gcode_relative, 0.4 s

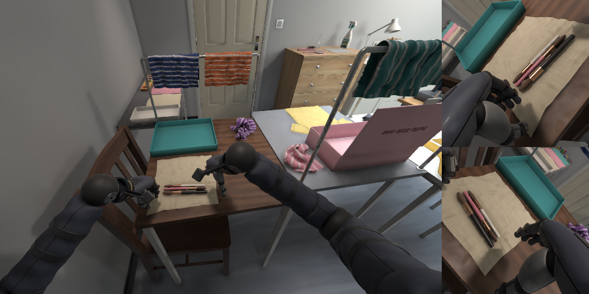R 509 -57 892, 0 0 -100, 94 33 0, 90, tips 15 -4 125, 21 100 126, 4 102 125, -12 101 122, -28 101 104. L 509 172 836, 0 0 -100, -94 35 0, 30, tips 15 -25 124, 21 -69 125, 4 -69 125, -13 -70 121, -28 -71 110. Base. Head -9 40. Camera 134 -13 1359, 76 -12 -64, -16 -99 0

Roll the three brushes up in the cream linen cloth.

T1 G91 G1 X0.8 Y2.7 Z-14.4 A-0.1 B-0.4 C0.0 S79.3
T1 M100 (thumb) 0.1 5.6 0.3
T1 M100 (index) -0.1 -7.5 -0.4
T1 M100 (middle) 0.1 -6.4 -0.1
T1 M100 (ring) 0.1 -6.5 -0.1
T1 M100 (little) 0.1 -5.4 3.2
T2 G91 G1 X0.5 Y0.2 Z-3.6 A-0.1 B-0.5 C0.0 S29.3
